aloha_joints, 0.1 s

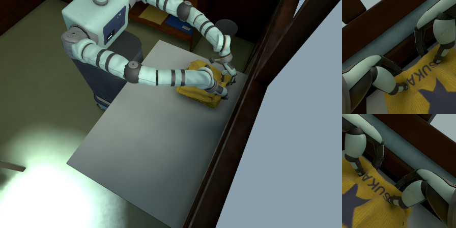R joints 105 27 -82 38 -103 53 -161, 773 -35 85, -3 26 -97, 99 13 0, 21, tips 15 24 105, 19 56 106, 3 58 106. L joints 95 27 -55 43 82 -65 53, 772 52 85, -2 -26 -96, -100 8 0, 19, tips 10 -25 104, 19 -54 106, 3 -58 105. Torso joints 127. Base. Camera 791 -589 912, -20 38 -91, 88 48 1
[1.662, 0.473, -0.958, 0.747, 1.439, -1.137, 0.929, 0.23, 0.010, -0.025, 0.104, 0.019, -0.054, 0.106, 0.003, -0.058, 0.105, 1.825, 0.475, -1.425, 0.663, -1.797, 0.928, -2.818, 0.26, 0.015, 0.024, 0.105, 0.019, 0.056, 0.106, 0.003, 0.058, 0.106, 0.127, 0.000, 0.000, 0.000]

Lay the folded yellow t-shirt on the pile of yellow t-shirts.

[1.659, 0.478, -0.959, 0.759, 1.437, -1.136, 0.935, 0.74, 0.015, -0.001, 0.103, 0.017, -0.074, 0.104, 0.003, -0.073, 0.105, 1.825, 0.476, -1.427, 0.667, -1.800, 0.926, -2.813, 0.72, 0.012, 0.001, 0.103, 0.017, 0.073, 0.104, 0.004, 0.071, 0.105, 0.127, 0.000, 0.000, 0.000]
